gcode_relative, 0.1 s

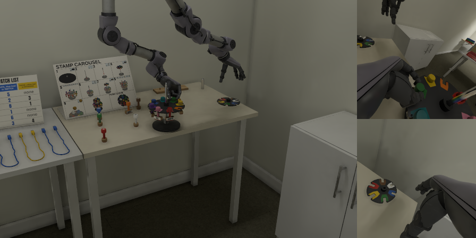R 604 17 991, 0 0 -100, 100 0 0, 96, tips 15 -12 123, 26 105 124, 5 106 125, -16 106 122, -40 102 103. L 275 52 927, -39 -71 -58, -92 37 16, 9, tips 14 -29 124, 22 -63 126, 5 -44 71, -11 -40 63, -27 -37 57. Base. Camera -595 -1518 1608, 45 79 -41, 87 -49 1

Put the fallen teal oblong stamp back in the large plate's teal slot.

T2 G91 G1 X0.9 Y-0.2 Z-0.1 A0.0 B0.0 C-2.6 S0.0
T2 M100 (middle) 0.0 0.0 -1.2
